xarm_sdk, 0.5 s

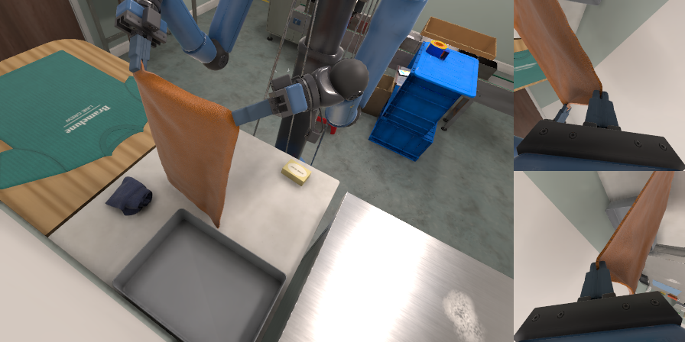R 592 -211 448, 74 44 -51, -67 37 -65, 3. L 594 52 449, 68 -66 -31, 67 40 63, 3. Base. Camera 932 242 800, -56 -22 -80, -50 86 11
right.set_servo_cartesian([591.9, -210.8, 448.1, -128.1, 34.4, -83.0])
right.set_gripper_position(27)
left.set_servo_cartesian([594.0, 51.9, 449.2, 116.1, 45.6, 65.1])
left.set_gripper_position(25)
base.move(0.0, 0.0, 0.0)

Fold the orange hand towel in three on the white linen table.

right.set_servo_cartesian([519.0, -212.7, 407.7, -135.6, 32.3, -86.5])
right.set_gripper_position(0)
left.set_servo_cartesian([521.2, 51.4, 411.9, 139.2, 35.3, 81.3])
left.set_gripper_position(11)
base.move(-0.1, 0.0, 0.0)
